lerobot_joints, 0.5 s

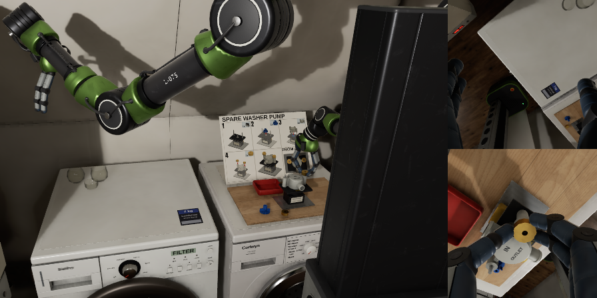R joints -3 22 69 28 -66 127, 639 -149 134, -4 -4 -100, -65 -76 6, 18, tips 0 -18 144, 12 16 146, -12 19 146. L joints 54 49 77 49 -112 114, 517 680 467, 10 2 -99, 81 -58 7, 126, tips 0 75 145, 12 -74 147, -12 -74 147. Torso joints 837. Base. Camera -576 375 772, 91 -15 -40, -15 -99 3
{"right_j1.pos": -2.8, "right_j2.pos": 22.1, "right_j3.pos": 68.7, "right_j4.pos": 28.5, "right_j5.pos": -66.3, "right_j6.pos": 127.2, "right_grip.pos": 15, "right_thumb_x.pos": 0.0, "right_thumb_y.pos": -17.7, "right_thumb_z.pos": 144.2, "right_index_x.pos": 11.5, "right_index_y.pos": 16.3, "right_index_z.pos": 145.7, "right_middle_x.pos": -11.5, "right_middle_y.pos": 19.3, "right_middle_z.pos": 146.3, "left_j1.pos": 54.5, "left_j2.pos": 49.3, "left_j3.pos": 77.1, "left_j4.pos": 48.8, "left_j5.pos": -112.1, "left_j6.pos": 114.0, "left_grip.pos": 100, "left_thumb_x.pos": 0.0, "left_thumb_y.pos": 75.2, "left_thumb_z.pos": 145.4, "left_index_x.pos": 11.5, "left_index_y.pos": -74.1, "left_index_z.pos": 146.5, "left_middle_x.pos": -11.5, "left_middle_y.pos": -74.1, "left_middle_z.pos": 146.5, "t1.pos": 836.6, "forward.pos": 0.0, "left.pos": 0.0, "turn_left.pos": 0.0}

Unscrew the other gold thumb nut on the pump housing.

{"right_j1.pos": -1.8, "right_j2.pos": 34.4, "right_j3.pos": 48.8, "right_j4.pos": 33.6, "right_j5.pos": -99.0, "right_j6.pos": 65.2, "right_grip.pos": 2, "right_thumb_x.pos": 0.0, "right_thumb_y.pos": -6.9, "right_thumb_z.pos": 140.4, "right_index_x.pos": 11.5, "right_index_y.pos": 9.7, "right_index_z.pos": 143.6, "right_middle_x.pos": -11.5, "right_middle_y.pos": 8.7, "right_middle_z.pos": 143.3, "left_j1.pos": 54.5, "left_j2.pos": 49.3, "left_j3.pos": 77.3, "left_j4.pos": 48.8, "left_j5.pos": -112.2, "left_j6.pos": 114.1, "left_grip.pos": 100, "left_thumb_x.pos": 0.0, "left_thumb_y.pos": 75.2, "left_thumb_z.pos": 145.4, "left_index_x.pos": 11.5, "left_index_y.pos": -74.1, "left_index_z.pos": 146.5, "left_middle_x.pos": -11.5, "left_middle_y.pos": -74.1, "left_middle_z.pos": 146.5, "t1.pos": 836.6, "forward.pos": 0.0, "left.pos": 0.1, "turn_left.pos": 0.0}
